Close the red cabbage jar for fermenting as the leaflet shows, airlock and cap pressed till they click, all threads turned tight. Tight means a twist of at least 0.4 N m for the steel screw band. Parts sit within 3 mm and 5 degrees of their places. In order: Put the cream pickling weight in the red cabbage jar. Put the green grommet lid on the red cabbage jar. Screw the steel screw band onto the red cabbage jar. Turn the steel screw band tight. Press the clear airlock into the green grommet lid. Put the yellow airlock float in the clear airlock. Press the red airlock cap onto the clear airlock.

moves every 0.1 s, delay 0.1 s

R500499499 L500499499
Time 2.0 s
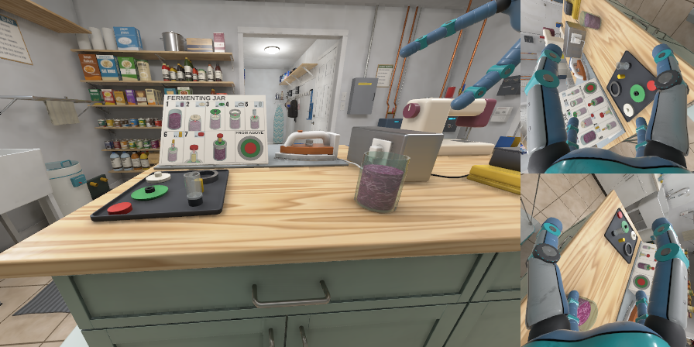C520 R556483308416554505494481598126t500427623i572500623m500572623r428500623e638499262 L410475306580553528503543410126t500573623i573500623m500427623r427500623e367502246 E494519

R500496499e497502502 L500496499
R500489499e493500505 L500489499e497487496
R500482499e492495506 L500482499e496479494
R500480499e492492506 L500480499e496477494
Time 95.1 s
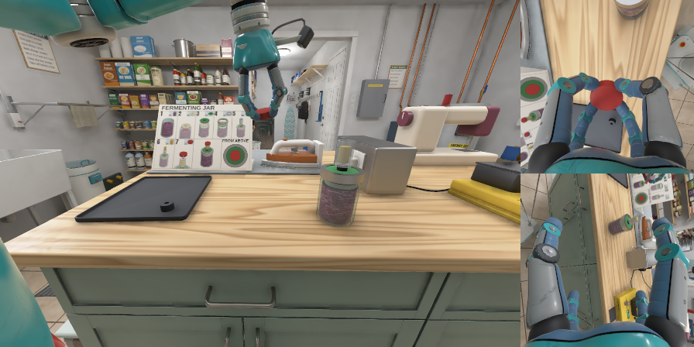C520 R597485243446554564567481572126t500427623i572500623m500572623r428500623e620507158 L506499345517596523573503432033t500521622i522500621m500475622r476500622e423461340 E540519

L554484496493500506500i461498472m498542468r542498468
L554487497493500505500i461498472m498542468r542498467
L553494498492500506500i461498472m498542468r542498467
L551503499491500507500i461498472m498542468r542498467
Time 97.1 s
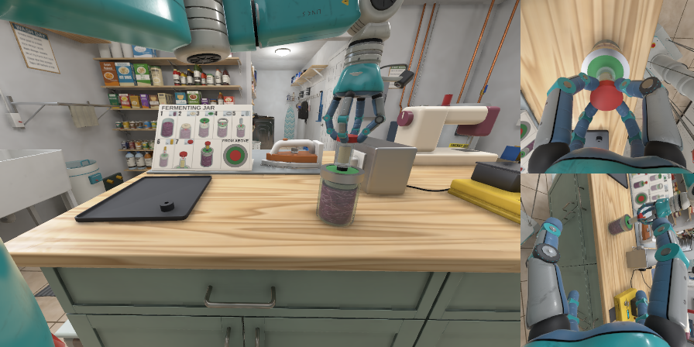C520 R597485243446554564567481572126t500427623i572500623m500572623r428500623e620507158 L547513343500600500573500432033t500521622i522500621m500475621r476500622e475468337 E540519

Li462497473m498541469r542498466
L500506500i462497473m498541469r542498466
Li462497473m498541469r542498467
L499505500i462497473m497541469r542498467
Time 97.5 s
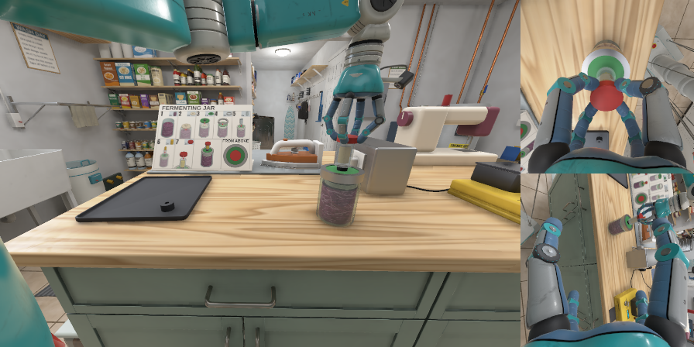C520 R597485243446554564567481572126t500427623i572500623m500572623r428500623e620507158 L547513343500600501573500432033t500521622i522500621m500475621r476500622e475468337 E540519

L499497500i462497474m497541470r542498467
L499488500i462497474m497541470r542498467
L497479500i462497473m497541469r542498466
L493474499i462497473m497542469r543498466
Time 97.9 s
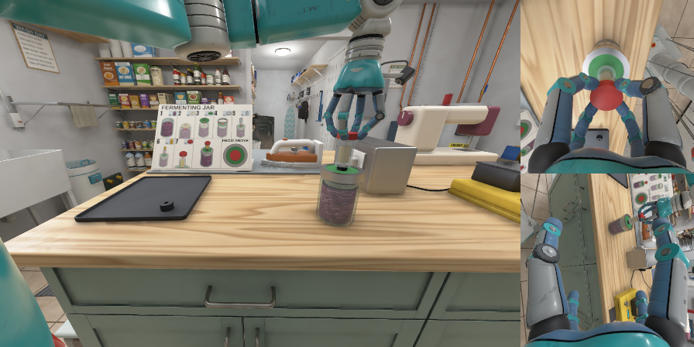C520 R597485243446554564567481572126t500427623i572500623m500572623r428500623e620507158 L546510343500600500573500432033t500521622i523500622m500475621r476500622e475467336 E540519

L488476499i462497473m497542469r543498466
L486479499i462497473m497541469r542497466
L490487500i462497473m497542468r542497466
Li462497473m497542469r542497466
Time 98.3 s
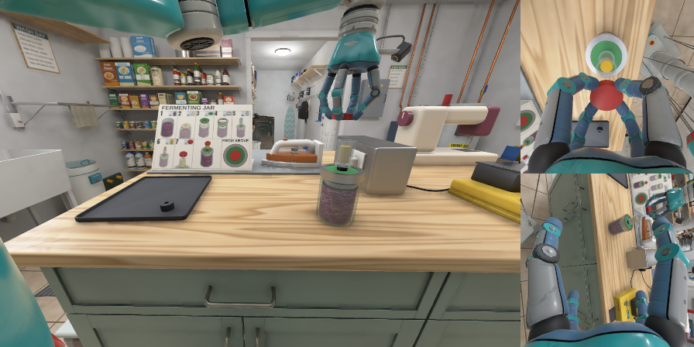C520 R597484243446554564567481572126t500427623i572500623m500572623r428500623e620507158 L542501343500600500573500432033t500521622i523500622m500475622r476500622e472463337 E540519

Lt499471482i462497473m497542469r542497466
Li462497473m497542468r542497466
L501500499i462497473m497542468r542497466
L506506499i462497473m497542468r542497466
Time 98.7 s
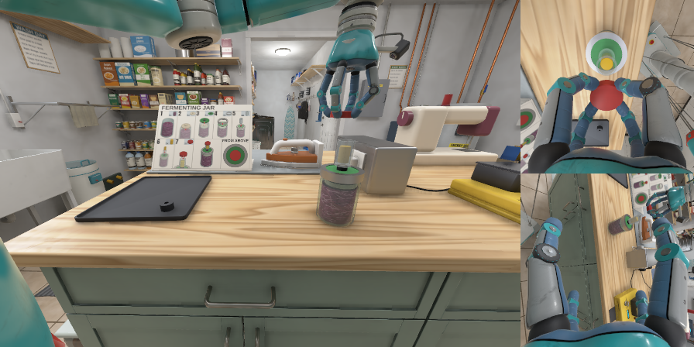C520 R597485243446554564567481572126t500427623i572500623m500572623r428500623e620507158 L542501343500600500573500432033t500521622i523500622m500475622r476500622e471462337 E540519

L511514499i462497473m497541468r542497466
L511518499i462497473m497541468r542497466
L508517499t499471481i462497473m497541468r542497466
L504515500t499471481i462497473m497541468r542497466
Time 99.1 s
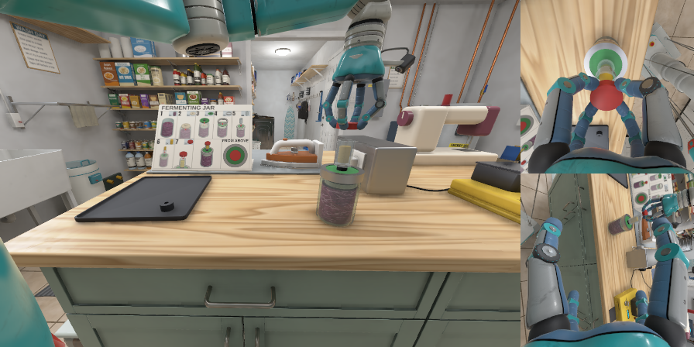C520 R597485243446554564567481572126t500427623i572500623m500572623r428500623e620507158 L546507343500600500573500432033t500521622i523500622m500475621r476500622e475465336 E540519

L501514499t499471481i462497473m497541468r542497466
L500513499i462497473m497541468r542497466
L499511499i462497474m497541469r542497466
L499507499i462497474m497541470r542497468
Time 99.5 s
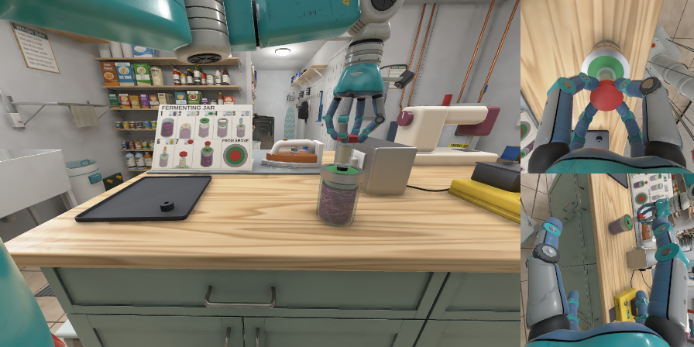C520 R597484243446554564567481572126t500427623i572500623m500572623r428500623e620507158 L547513343500600500573500432033t500522622i523500622m500475621r476500622e476468336 E540519

Lt499471481i462497474m497541470r541497468
Lt499471481i462497474m497541470r541497468
Lt499471481i462497474m497541470r541497468
L500505499t499471481i462497474m497541470r541497468
L500497500t499471481i462497474m497541470r541497468
L499488500t499471481i462497474m497541470r541497468
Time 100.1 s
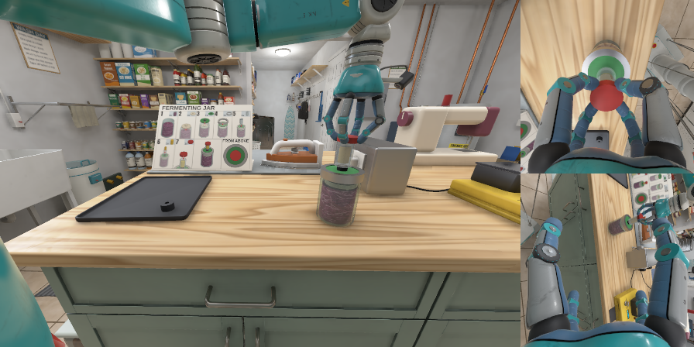C520 R597485243446554564567481572126t500427623i572500623m500572623r428500623e620507158 L547513343500600501573500432033t500522622i523500622m500475621r476500622e476468337 E540519

L497479500t499471481i462497473m497541469r541497468
L493474499t499471481i462497473m497541469r542497467
L488476499t499471481i462497473m497541469r541497467
L486479500t499471481i462497473m497541469r541497468
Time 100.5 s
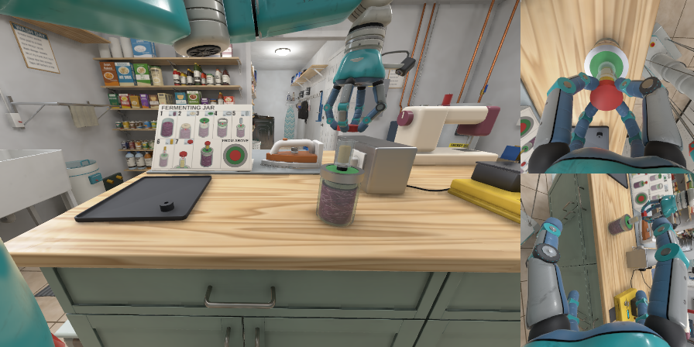C520 R597484243446554564567481572126t500427623i572500623m500572623r428500623e620507158 L545506343500600500573500432033t500522622i523500622m500475621r476500622e475465336 E540519

L490487500t499471481i462497473m497541469r541497468
Lt499471481i462497473m497541469r541497468
Li462497474m497541470r541497468
Li462497474m497541470r541497468
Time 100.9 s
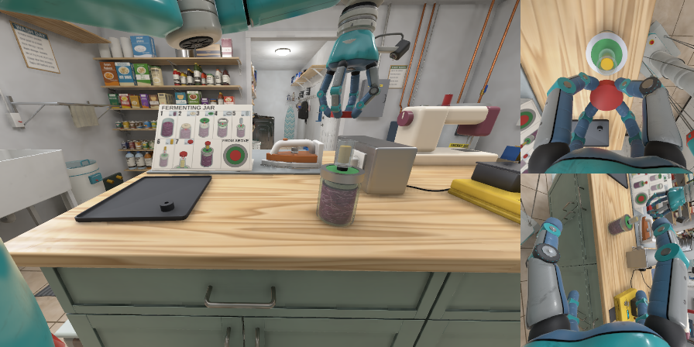C520 R597484243446554564567481572126t500427623i572500623m500572623r428500623e620507158 L542501343500600500573500432033t500522622i523500622m500475621r476500622e471462337 E540519

L500500500i462497474m497541470r541497468
L505507500t499471481i462497473m497541469r542497467
L510514499499500499500i462497473m497541469r542497467
L511517499i462497474m497541470r541497468
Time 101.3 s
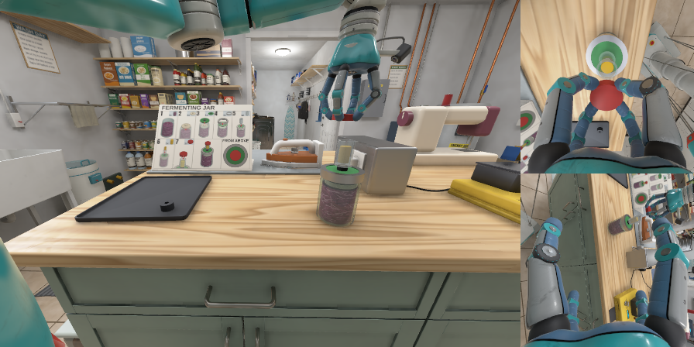C520 R597484243446554564567481572126t500427623i572500623m500572623r428500623e620507158 L543503344500600500573499432033t500521622i523500622m500475621r476500622e472463337 E540519

L508517499499500499500i462497473m497541469r541497468
L504516499i462497473m497541469r541497468
L501515499i462497473m497541469r542497467
L500513499t499471482i462496474m497541470r542497468
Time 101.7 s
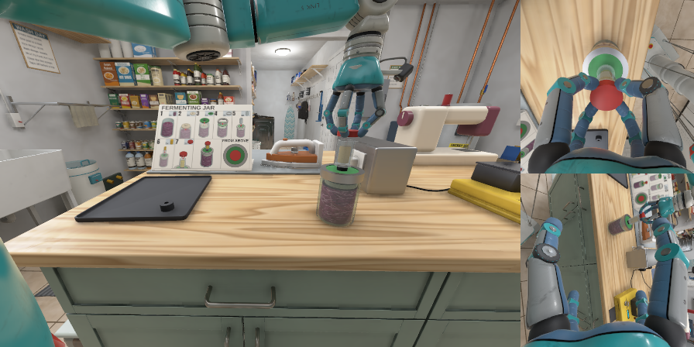C520 R597485243446554564567481572126t500427623i572500623m500572623r428500623e620507158 L547511343501600498573498432033t500521622i523500622m500475621r476500622e475467337 E540519

L499510499i462496473m497541469r541497468
L499506499i462496473m497541469r541497468
Li462496473m497541469r542497467
Li462496473m497541469r542497467
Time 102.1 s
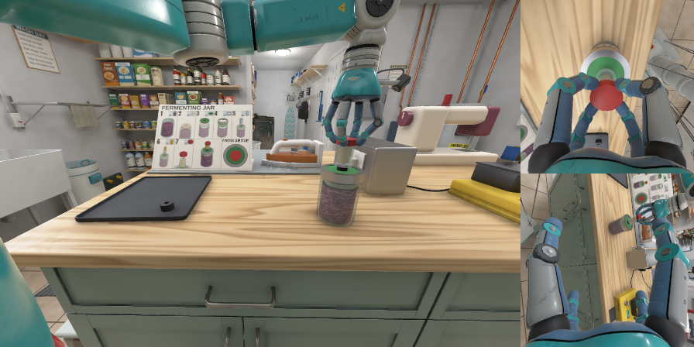C520 R597484243446554564567481572126t500427623i572500623m500572623r428500623e620507158 L547514343502600498573498432033t500521622i523500622m500475621r476500622e475469337 E540519

Li462496473m497541469r542497467
Li462496473m497541469r541497468
L499503499t499472482i462496474m497541470r541497468
L499504499t499472482i462496474m497541470r542497468
L500506499i462496473m497541469r542497467
L500507499t499472482i462496474m497541470r542497467
Lt499472482i462496474m497541470r541497468
Lt499472482i462496474m497541470r541497468
L500503499t499472482i462496474m497541470r541497469
L500499499t499472482i462496474m496541470r541497469
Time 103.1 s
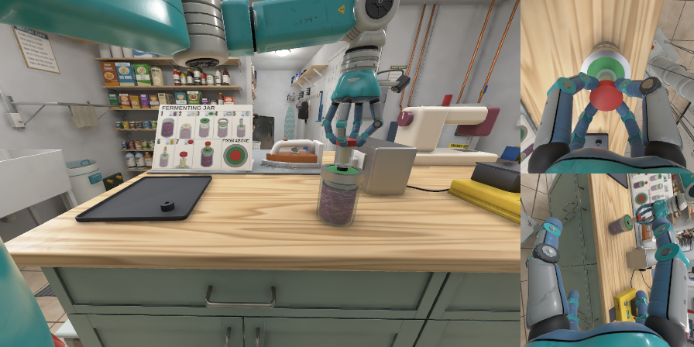C520 R597485243446554564567481572126t500427623i572500623m500572623r428500623e620507158 L547515344502600499573498432033t500521622i523500622m500475621r476500621e475470337 E540519

L500498499t499472482i462496474m496541470r541497469
L500497499t499472482i462496474m496541470r541497469
L499496499t499472482i462496474m496541470r541497469
Lt499472482i462496474m496541469r541497468
Lt499472482i462496474m496541469r542497468
Lt499472482i462496473m496541469r541496468
L500497499t499478487i470498482m498534479r534498478
L500498499t500492497i488499496m499513495r513499495
Lt500501500i501500500m500499500r500500501
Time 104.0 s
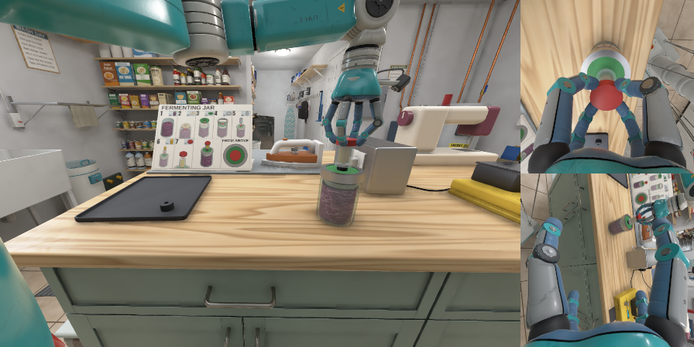C520 R597484243446554564567481572126t500427623i572500623m500572623r428500623e620507158 L547514343501600498573498432033t500522622i523500622m500475622r476500622e475469337 E540519

L499499499t500502500i502500500m500498500r499500500
Lt500503500i503500500m500498500r498500500
Lt500504500i503500500m500497500r497500500
L499498499t500514500i513500500m500487500r487500500
L500487499t500521500i521500500m500479500r478500500
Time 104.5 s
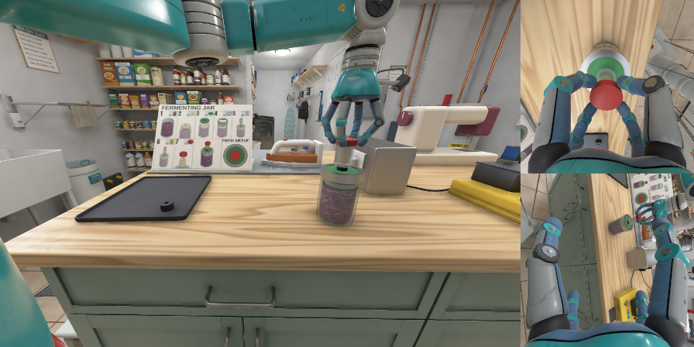C520 R597485243446554564567481572126t500427623i572500623m500572623r428500623e620507158 L546514343502600498573498432042t500526623i527500622m500471622r472500623e474469337 E540519

L499474499t500527501i527500501m500473501r473500501
L493464495501500498500t500528500i529500500m500471500r471500500
L486460490503500497500t500528500i529500500m500473500r472500500
L476469483506500493500i521500499r480500499
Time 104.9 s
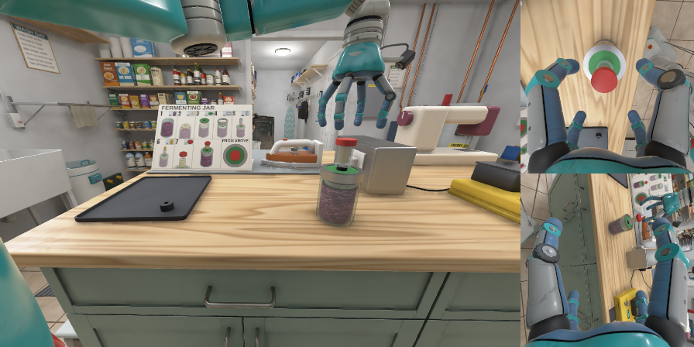C520 R597485243446554564567481572126t500427623i572500623m500572623r428500623e620507158 L545503342503600499573497432102t500557624i556500624m500441624r443500624e473465337 E540519

L468480477509500489500
L462487474510500488500t500504500
L463490473509500488500i501500500
L470493477507500491500
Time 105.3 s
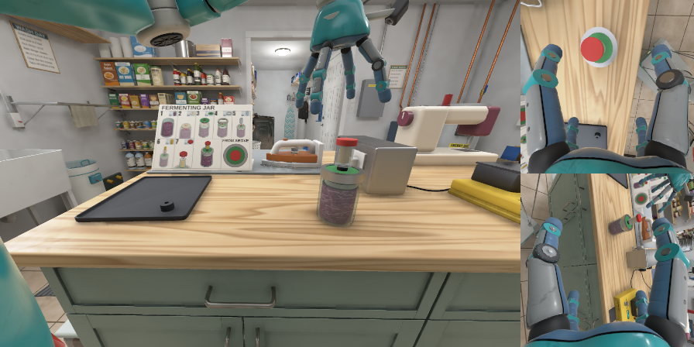C520 R597484243446554564567481572126t500427623i572500623m500572623r428500623e620507158 L532495333519597513572495431126t500573623i573500623m500427623r427500623e456460341 E540519

L479495484505500494500
L489497491
hold
L499499499500500500500
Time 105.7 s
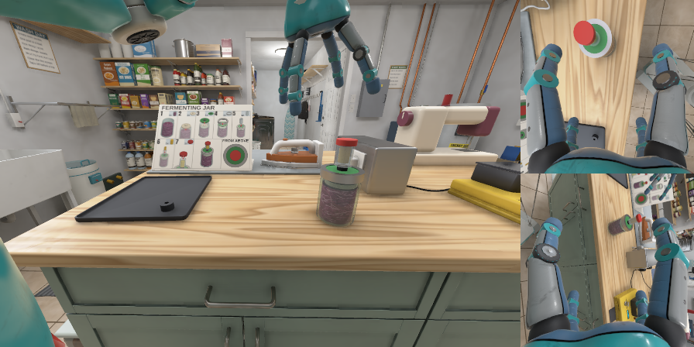C520 R597484243446554564567481572126t500427623i572500623m500572623r428500623e620507158 L524493327526594519572494431126t500573623i573500623m500427623r427500623e445458342 E540519

hold
hold
hold
hold
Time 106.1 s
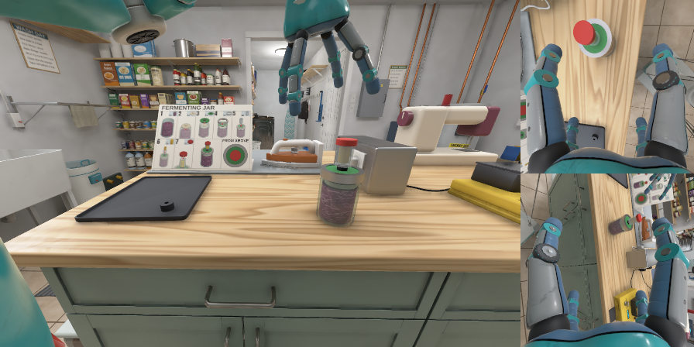C520 R597484243446554564567481572126t500427623i572500623m500572623r428500623e620507158 L524493327526594519572494431126t500573623i573500623m500427623r427500623e445458342 E540519

hold
hold
hold
